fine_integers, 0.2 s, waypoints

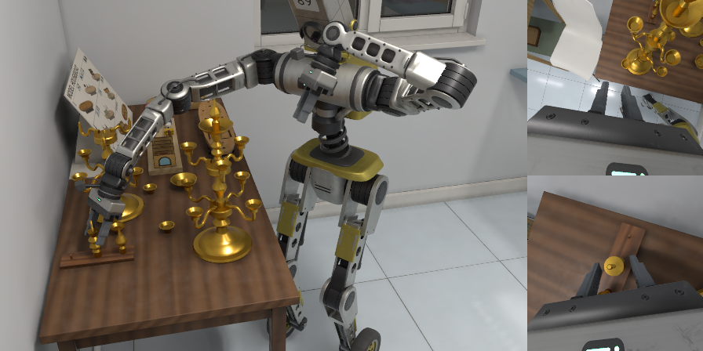R 679 -346 858, 49 -8 -87, -17 -99 0, 51. L 338 97 1208, 44 -19 -88, -63 -77 -15, 24. Base. Camera 1382 758 1743, -70 -52 -50, -59 81 -1
67926,-34604,85821,29851,-2606,8009,5104,33753,9658,120754,28245,-10652,7733,2389,0,0,0

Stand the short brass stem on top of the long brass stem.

68147,-34589,85119,29826,-2599,8043,5104,33757,9649,120782,28242,-10652,7733,2389,0,1,3
